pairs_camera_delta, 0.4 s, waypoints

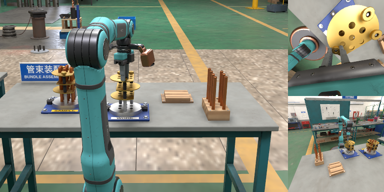R -89 -86 1757, 1 95 31, 43 -28 86, 23. Base. Camera 680, 0 -95 -32

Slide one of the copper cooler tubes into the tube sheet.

position x=+0 y=+0 z=+0 rotation rx=-0.1 ry=+2.8 rz=+1.0 grip=+11 | base forward=+0 left=+0 turn_left=+0.0
